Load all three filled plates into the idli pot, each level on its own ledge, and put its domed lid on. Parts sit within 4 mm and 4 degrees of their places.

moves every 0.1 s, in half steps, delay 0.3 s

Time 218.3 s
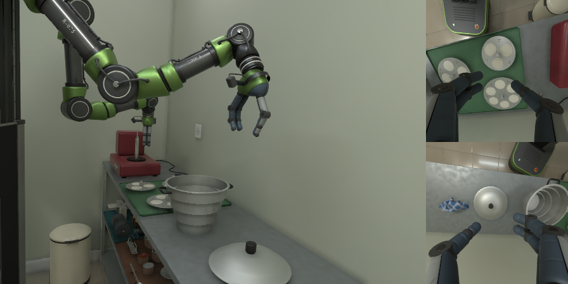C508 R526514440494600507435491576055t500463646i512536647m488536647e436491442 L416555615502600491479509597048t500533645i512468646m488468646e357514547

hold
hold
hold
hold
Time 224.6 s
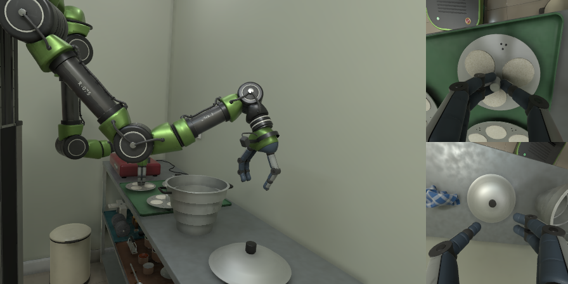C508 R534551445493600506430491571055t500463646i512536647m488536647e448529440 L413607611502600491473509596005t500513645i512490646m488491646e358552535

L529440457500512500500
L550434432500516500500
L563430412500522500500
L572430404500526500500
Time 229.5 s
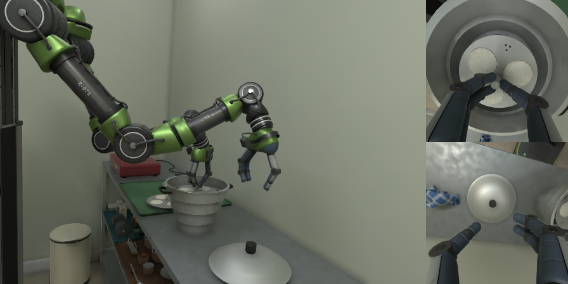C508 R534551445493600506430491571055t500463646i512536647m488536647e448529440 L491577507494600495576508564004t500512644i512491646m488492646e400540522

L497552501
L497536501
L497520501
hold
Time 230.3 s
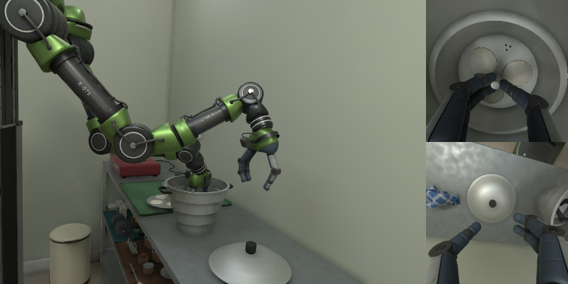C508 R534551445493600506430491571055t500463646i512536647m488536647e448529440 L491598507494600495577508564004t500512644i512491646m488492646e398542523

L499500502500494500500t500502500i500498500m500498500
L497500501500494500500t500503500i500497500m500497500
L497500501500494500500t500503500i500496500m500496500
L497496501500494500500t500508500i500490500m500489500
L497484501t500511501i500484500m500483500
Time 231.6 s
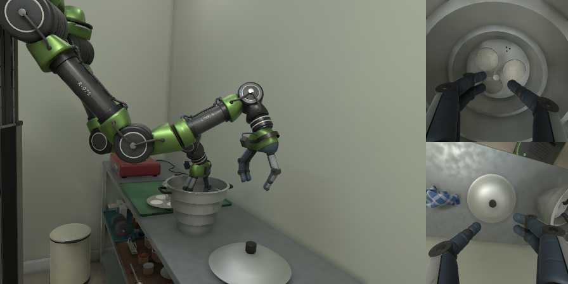C508 R534551445493600506430491571055t500463646i512536647m488536647e448529440 L490587508494600495572508569036t500527645i512474646m488474646e398542523

L453426570499486502500
L450442575500486500500
L448454578500484500500
L443474585502484501500
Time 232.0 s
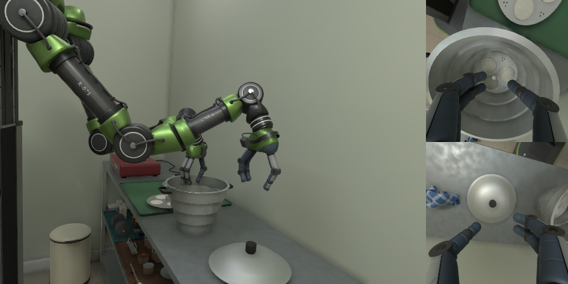C508 R534551445493600506430491571055t500463646i512536647m488536647e448529440 L485571517495600494566508575036t500527645i512474646m488474647e396543526

L441492588502482501500
L441516588501482503500
L442536586499482502500
L443562585500482500500
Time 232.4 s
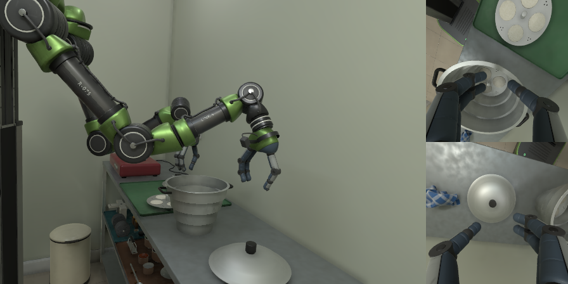C508 R534551445493600506430491571055t500463646i512536647m488536647e448529440 L477563530496600493559508580036t500527645i512474646m488474647e392545530

L444582583500482500500
L445598579502482501500
L448604574502482501500
L453602567500484500500
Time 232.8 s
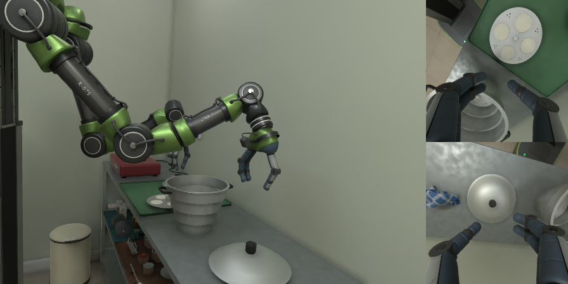C508 R534551445493600506430491571055t500463646i512536647m488536647e448529440 L467567544496600492551509586036t500527645i512474646m488474647e383548535

L459592557501488498500
L471572540501492498500
L482550524
L493528510
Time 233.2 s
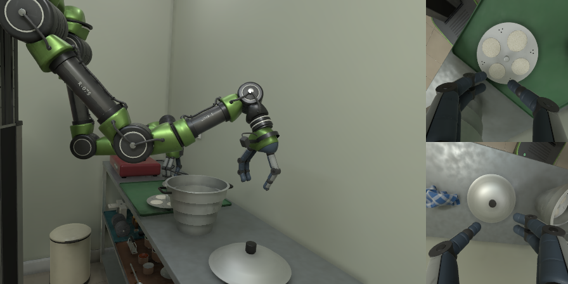C508 R534551445493600506430491571055t500463646i512536647m488536647e448529440 L459584557496600492541509591036t500527645i512474646m488474647e371551536

hold
hold
hold
L497498501
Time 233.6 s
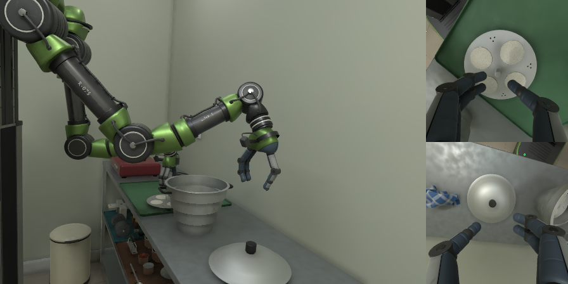C508 R534551445493600506430491571055t500463646i512536647m488536647e448529440 L455595563497600492538509592036t500527645i512474646m488474647e366551536

hold
L497504501t500495500i500504500m500506500
L497514498
L497532498t500495500i500504500m500506500
L497548498t500495500i500504500m500506499
L498554499500498500500t500495500i500504500m500506500
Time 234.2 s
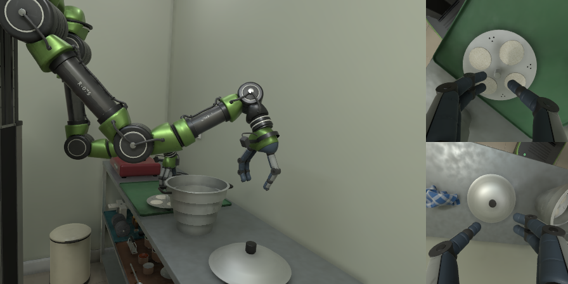C508 R534551445493600506430491571055t500463646i512536647m488536647e448529440 L455595563497600492538509592034t500526645i512475646m488475647e366551536

L498548499t500495500i500504500m500505500
L498534499t500495500i500504500m500505500
L497516501500500500500t500495500i500504500m500505500
Lt500495500i500504500m500505500
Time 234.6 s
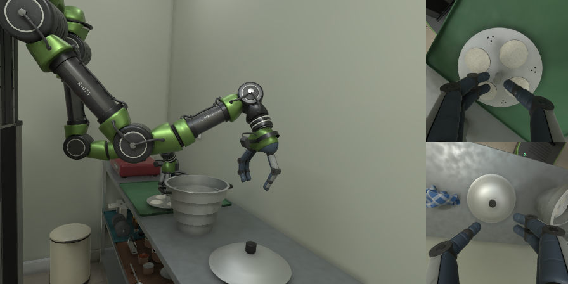C508 R534551445493600506430491571055t500463646i512536647m488536647e448529440 L455602563497600492538509592021t500519645i512480646m488483647e365551536

Lt500501500i500504500m500505500
Li500504500m500501500
Li500504500
Li500505500
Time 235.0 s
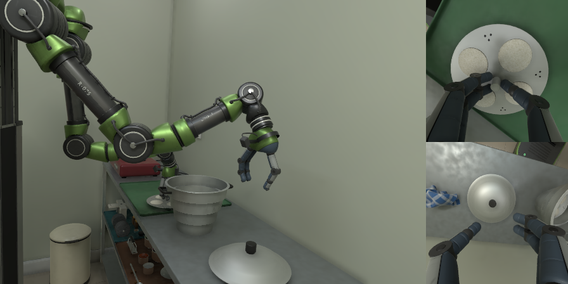C508 R534551445493600506430491571055t500463646i512536647m488536647e448529440 L455607563497600492537509592011t500514646i512485646m488488647e365551536

Li500505500
Li500505500
Lt500497499i500501499m500503499
L500500500t500494498i500503498m500506498
Li500502498m500505498
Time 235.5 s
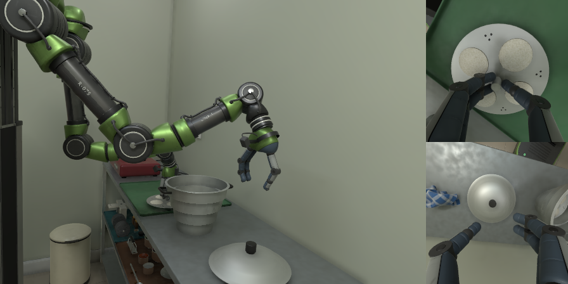C508 R534551445493600506430491571055t500463646i512536647m488536647e448529440 L455607563497600492537509592010t500516646i512491647m488489647e365551536

L500498500t500494498i500503498
L498488499t500494498i500504498m500505498
L497474501
L497446501500502500500t500494498
L496420502500506500500
L494392506500510500500
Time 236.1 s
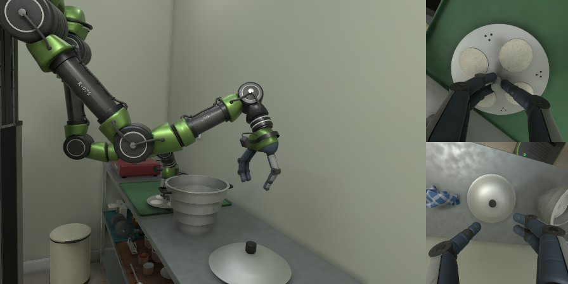C508 R534551445493600506430491571055t500463646i512536647m488536647e448529440 L455606563496600492537509592007t500514645i512491646m488491646e365551536

L493374507500512500500t500492497i500506498m500507497
L496366507500514500500t500491497m500508497
L500370500500516500500t500491496i500507497
L505382489500518500500m500509496
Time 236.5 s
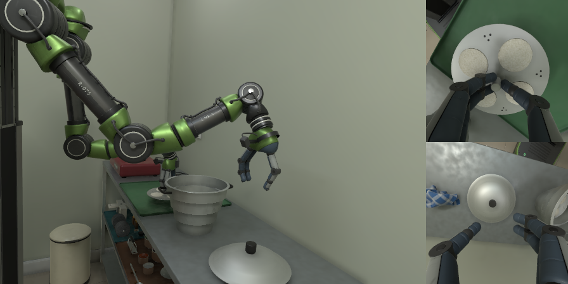C508 R534551445493600506430491571055t500463646i512536647m488536647e448529440 L455595563496600492540509591006t500514645i512491646m488491646e366551536

L513396477500518500500
L520414463499516502500i500506498
L531430451500514500500
L542446434500516500500
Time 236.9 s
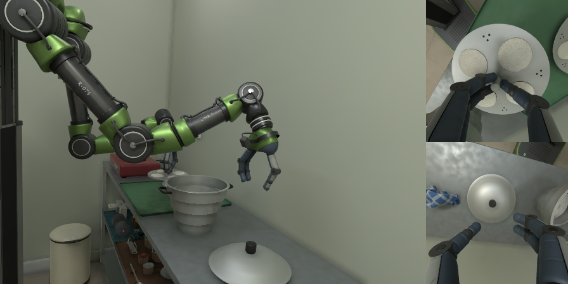C508 R534551445493600506430491571055t500463646i512536647m488536647e448529440 L455574564496600493548508587005t500513645i512492646m488491646e370551537

L553458417500518500500
L561472401500520500500
L568482391500520500500
L571490386500522500500
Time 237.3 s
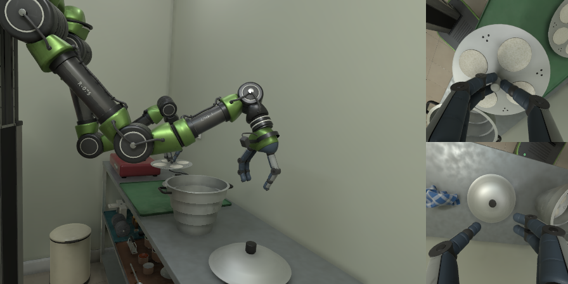C508 R534551445493600506430491571055t500463646i512536647m488536647e448529440 L460561556495600493556508583005t500513644i512492646m488491646e379549537

L572494385498522499500
L572498385498520499500
L571502386498518499500
L569502390498516499500
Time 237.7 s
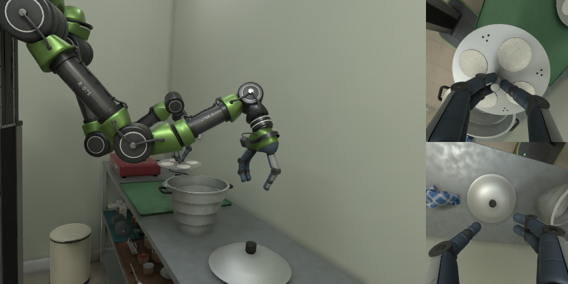C508 R534551445493600506430491571055t500463646i512536647m488536647e448529440 L471557539494600494565508575005t500513644i512492646m488491646e389546533

L564502396498514499500
L554502416498510499500
L538500439
L521498466
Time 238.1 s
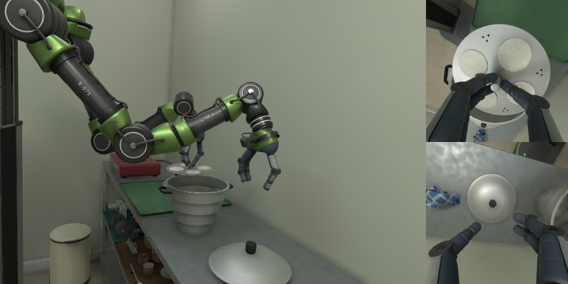C508 R534551445493600506430491571055t500463646i512536647m488536647e448529440 L483558519493600495573509568005t500513644i512492646m488491646e399541526

hold
hold
hold
hold
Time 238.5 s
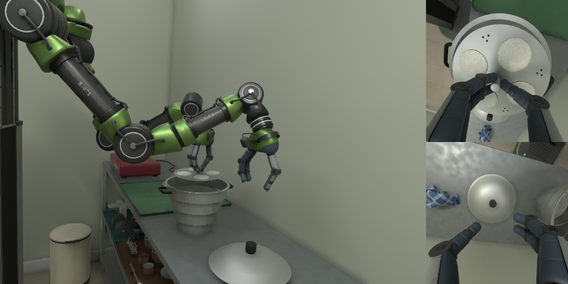C508 R535551444493600506430491571055t500463646i512536647m488536647e448529440 L491559507493600495576509564005t500513644i512492646m488491646e406537521

hold
L495514504
L492534504499502502500
L492564504498502503500
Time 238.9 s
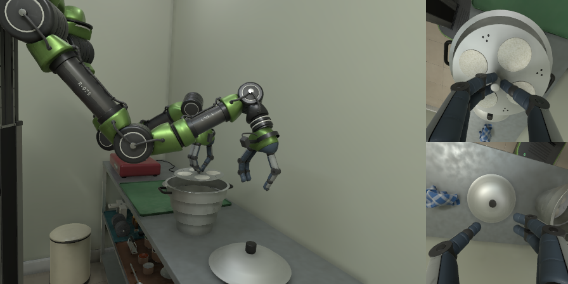C508 R534551445493600506430491571055t500463646i512536647m488536647e448529440 L492558506493600494576509564005t500513644i512492646m488491646e406537520

L493586503
L496602502
L497606501
L497592501
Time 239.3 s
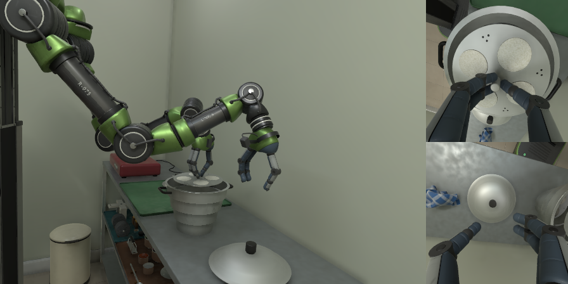C508 R534551445493600506430491571055t500463646i512536647m488536647e448529440 L491565507492599494577510564005t500513644i512492646m488491646e404538521

L497574501
L497552501
L497536501
hold
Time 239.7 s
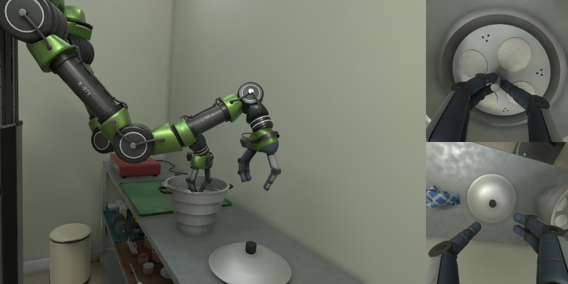C508 R534551445493600506430491571055t500463646i512536647m488536647e448529440 L491583507491599494577511563005t500513644i512492646m488491646e400540523

hold
L496500502
hold
hold
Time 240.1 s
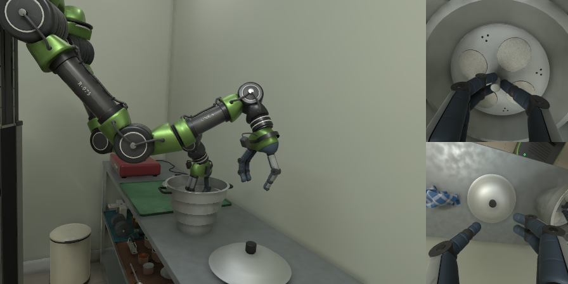C508 R534551445493600506430491571055t500463646i512536647m488536647e448529440 L491589507492599494577511563005t500513644i512493646m488491646e399541523

L497502501500496500500t500496499i500502499m500505498
L497502501500494500500t500501500i500500501m500501500
L497502501500494500500t500502500i500498500m500499500
L497502501500494500500t500503500i500497500m500497500
L497500501500494500500t500503500i500496500m500496500
L499496502500494500500t500508500i500488500m500489500
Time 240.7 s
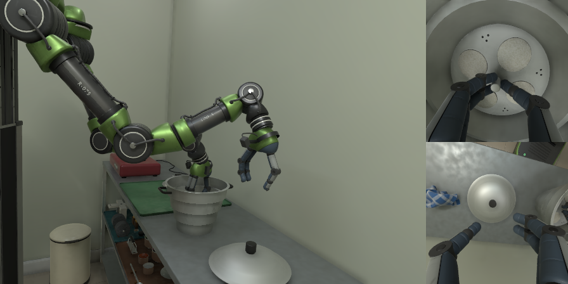C508 R534551445493600506430491571055t500463646i512536647m488536647e448529440 L491589507492599493576510565006t500514645i512492646m488491646e399541523

L497488501t500511500i500484500m500485500
L497476501t500508500m500488500
L498452503498498499500m500494500
L497432508500496500500t500501501i500497501m500498500
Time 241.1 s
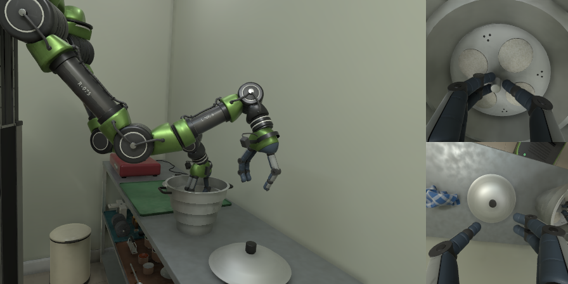C508 R534551445493600506430491571055t500463646i512536647m488536647e448529440 L491589507492599493573511567016t500519645i512487646m488485646e399541523

L494418520500494500500
L489416534500490500500
L486420553500488500500
L482430570500486500500
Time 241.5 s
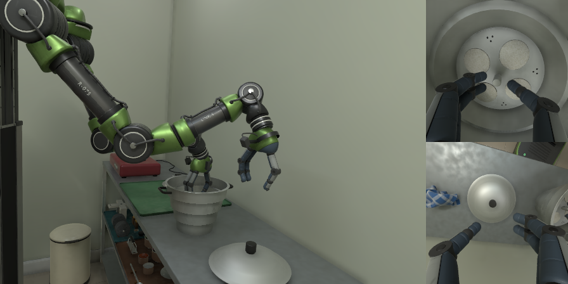C508 R534551445493600506430491571055t500463646i512536647m488536647e448529440 L491583507492599493572511568036t500527645i512474646m488474646e400541523

L478442587500484500500
L477454600500482500500
L473466612502480501500
L471478623502478501500
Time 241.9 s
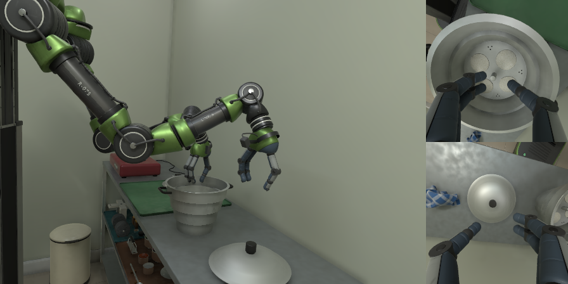C508 R534551445493600506430491571055t500463646i512536647m488536647e448529440 L489569515493599492568510573036t500527646i512474647m488474646e401540525

L468490630502474501500
L468502635500472500500
L468512635500472500500
L466522634500472500500
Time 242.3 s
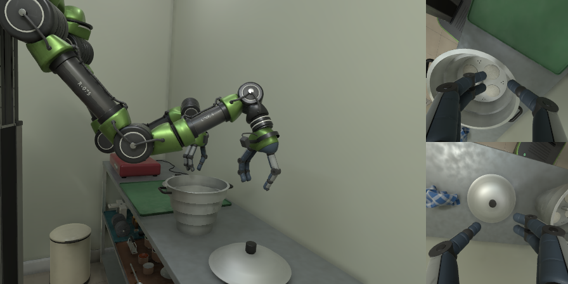C508 R534551445493600506430491571055t500463646i512536647m488536647e448529440 L485563532494599492559510580036t500527646i512474647m488474646e400541531

L467528632503470499500
L468534630503470499500
L468540628503470499500
L469546626503470499500
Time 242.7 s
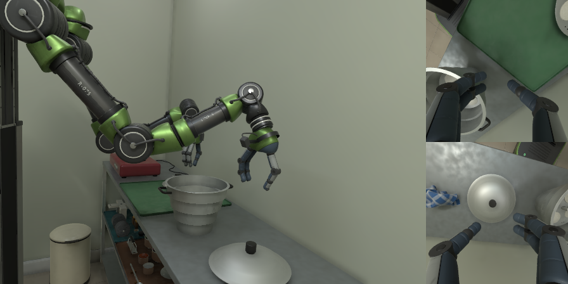C508 R534551445493600506430491571055t500463646i512536647m488536647e448529440 L481564555495599490545511588036t500527646i512474647m488474646e397543538

L470548624503470499500
L470550624502470501500
L471552623500472500500
L471554623501474498500
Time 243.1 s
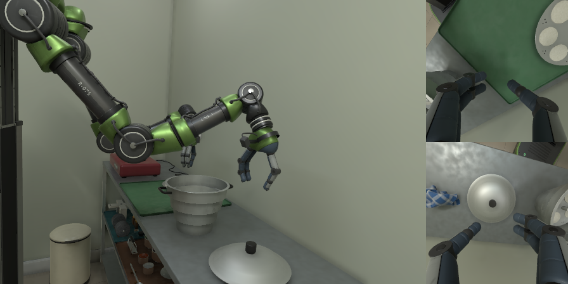C508 R534551445493600506430491571055t500463646i512536647m488536647e448529440 L476571577497599490529510595036t500527646i512474647m488474646e394544545

L469554621501474498500
L469552621503476499500
L470552624503476499500
L469550621503480499500
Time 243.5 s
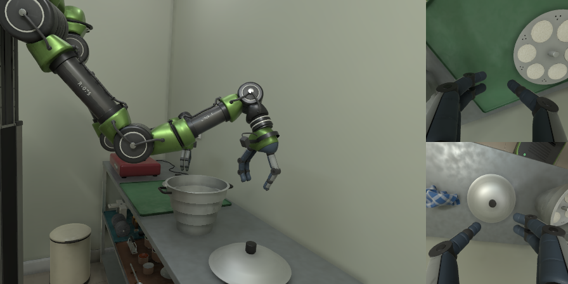C508 R534551445493600506430491571055t500463646i512536647m488536647e448529440 L471580598498599490513510599036t500527646i512474647m488474646e393543551

L472540614503482499500
L476532597501486498500
L483524568
L489522538501494498500
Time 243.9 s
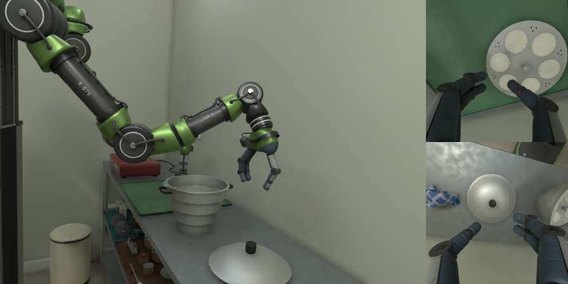C508 R534551445493600506430491571055t500463646i512536647m488536647e448529440 L467589619500600490499510600036t500527646i512474647m488474646e395540560

hold
hold
L498500499
hold
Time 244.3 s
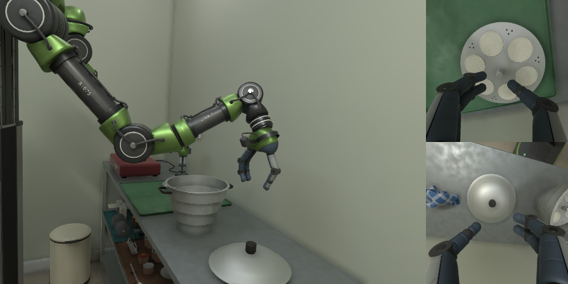C508 R534551445493600506430491571055t500463646i512536647m488536647e448529440 L464595633501600490493510599036t500527646i512474647m488474646e396537566

hold
hold
hold
hold
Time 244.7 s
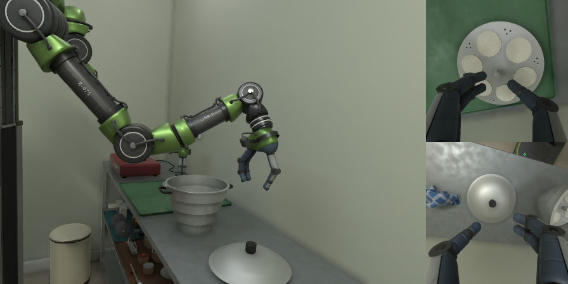C508 R534551445493600506430491571055t500463646i512536647m488536647e448529440 L464596633501600491492509599036t500527646i512474647m488474646e397537567

L498496496
hold
hold
L499498497
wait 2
L498508499t500495500i500506500m500505500
L498520499502500501500
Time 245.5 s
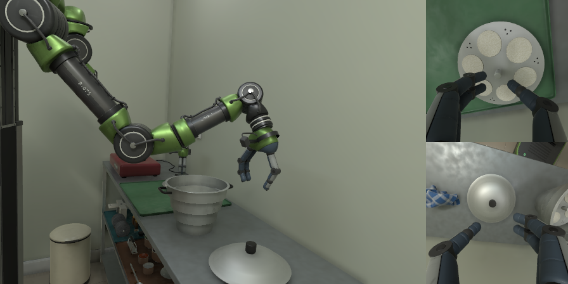C508 R534551445493600506430491571055t500463646i512536647m488536647e448529440 L464595633501600491492509599036t500527646i512474647m488474646e396537566

L498540499t500494500i500506500
L500550500502502501500t500494500i500506500m500505500
L498550499t500494500i500506500m500505500
L498540499t500494500i500506500m500505500
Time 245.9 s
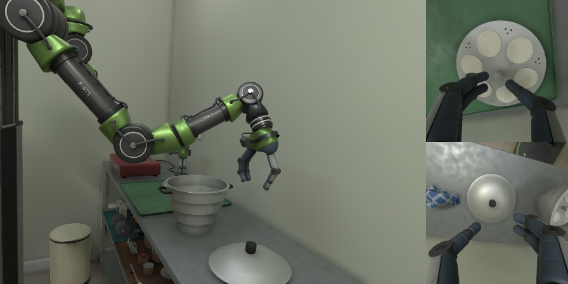C508 R534551445493600506430491571055t500463646i512536647m488536647e448529440 L464598633501600491492509599028t500523646i512479647m488478646e397537566

L498524499t500494500i500506500m500505500
Lt500494500i500506500m500505500
Lt500499500i500506500m500505500
Li500502499m500505500
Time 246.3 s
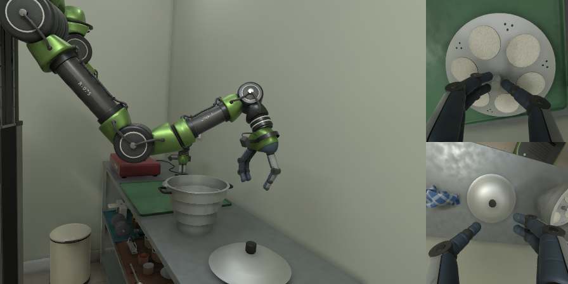C508 R534551445493600506430491571055t500463646i512536647m488536647e448529440 L464606633500600491492509599014t500516646i512485647m488483646e397537567

L498500496i500501499m500505500
Lt500494498i500504498m500501499
Lt500490496i500506498m500503498
Lt500489496i500507498
Lt500491497m500504498
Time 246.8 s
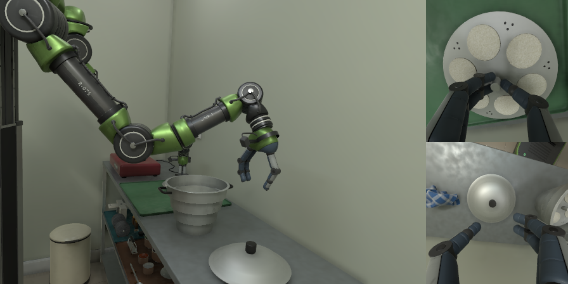C508 R534551445493600506430491571055t500463646i512536647m488536647e448529440 L464607633501600492493508599008t500514646i512489647m488489647e398536567

Lm500505498
Lt500493497
hold
L498490499
L498478499
L500464493
L503450478500504500500t500492497i500507497m500507498
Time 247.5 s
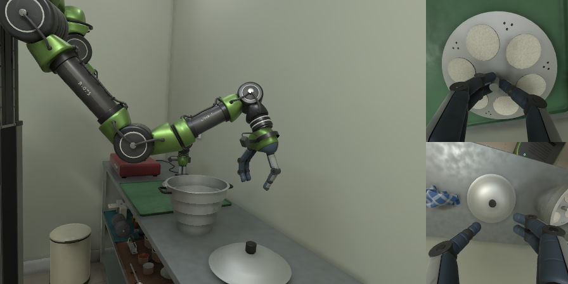C508 R534551445493600506430491571055t500463646i512536647m488536647e448529440 L464607633500600491493509599006t500511645i512490647m488488646e398537567

L509438453500508500500t500491496i500508497m500507497
L517430425500514500500t500490496i500509497m500508497
L522426399500518500500
L525426384500522500500
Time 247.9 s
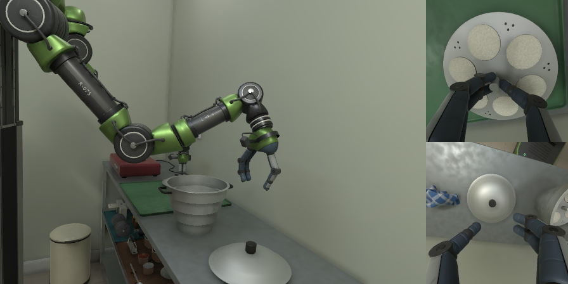C508 R534551445493600506430491571055t500463646i512536647m488536647e448529440 L464603632500600491493509599005t500511645i512490647m488488646e397537566

L525426377500524500500i500509496
L526426375500526500500
L526426375499528502500
L525426377497530501500
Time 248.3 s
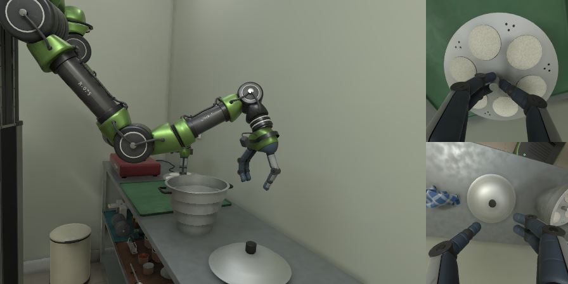C508 R534551445493600506430491571055t500463646i512536647m488536647e448529440 L467591617500600492502508600005t500511645i512490647m488488646e394541558

L526424378497532501500
L525424380498534499500
L525422380500534500500
L525420380500534500500
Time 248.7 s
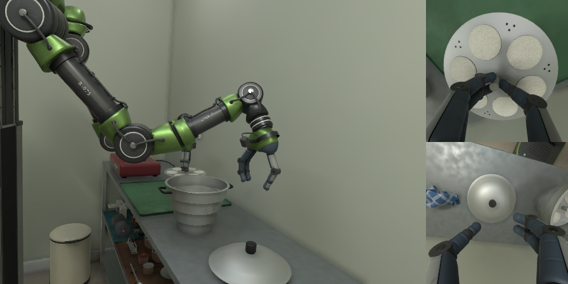C508 R534551445493600506430491571055t500463646i512536647m488536647e448529440 L472579597498600492518508598005t500511645i512491647m488488646e393544550

L525424380499534502500
L525434377497534501500
L526452371497534501500
L528468367498532499500
